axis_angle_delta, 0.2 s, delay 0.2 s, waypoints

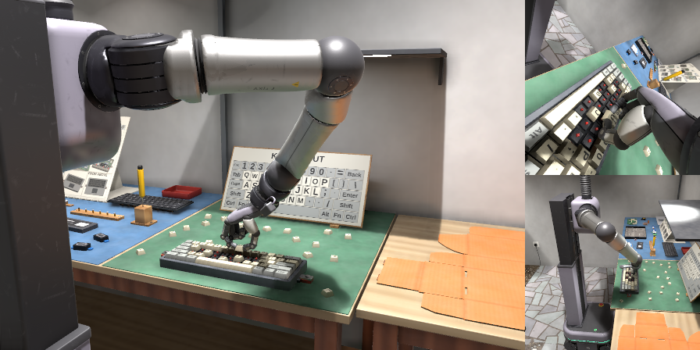R 353 -160 35, 0 0 -100, -2 100 0, 5, tips 14 25 91, 16 49 92, 6 37 56, -9 35 50. Base. Camera -497 -587 421, 89 39 -22, 40 -92 -1

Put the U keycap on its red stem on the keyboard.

position: 0.0 0.0 -0.6; rotation: 0.01 0.01 -1.00 4.1; gripper: 0.0; thumb: 0.0 0.4 -0.1; index: 0.0 -0.3 -0.1; middle: 0.0 0.0 0.1; ring: 0.0 0.0 0.0
base: 0.0 0.1 0.0
